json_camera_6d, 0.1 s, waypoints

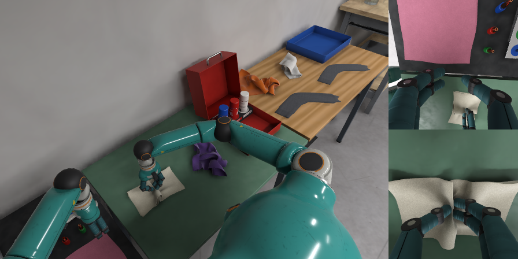R -166 236 1092, 4 70 71, 75 -49 44, 1, tips 0 -11 143, 12 8 144, -12 6 144. L -302 299 826, 3 71 70, -69 -49 53, 28, tips 0 23 146, 12 -22 147, -12 -22 147. Base. Camera 948, -2 -71 -70
{"right": {"position": [-0.166, 0.236, 1.092], "rotation": [-0.657, -0.518, 0.549, 0.753, -0.488, 0.441], "gripper": 0.001, "thumb": [0.000, -0.011, 0.143], "index": [0.012, 0.008, 0.144], "middle": [-0.012, 0.006, 0.144]}, "left": {"position": [-0.302, 0.299, 0.826], "rotation": [-0.724, 0.499, -0.477, -0.689, -0.494, 0.530], "gripper": 0.028, "thumb": [0.000, 0.023, 0.146], "index": [0.012, -0.022, 0.147], "middle": [-0.012, -0.022, 0.147]}, "base": [0.000, 0.000, 0.000]}

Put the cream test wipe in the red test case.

{"right": {"position": [-0.167, 0.215, 1.071], "rotation": [-0.655, -0.518, 0.550, 0.755, -0.484, 0.443], "gripper": 0.000, "thumb": [0.000, -0.002, 0.139], "index": [0.012, 0.003, 0.142], "middle": [-0.012, -0.001, 0.142]}, "left": {"position": [-0.303, 0.299, 0.827], "rotation": [-0.724, 0.499, -0.477, -0.689, -0.493, 0.531], "gripper": 0.029, "thumb": [0.000, 0.023, 0.146], "index": [0.012, -0.022, 0.147], "middle": [-0.012, -0.022, 0.146]}, "base": [0.000, 0.000, 0.000]}
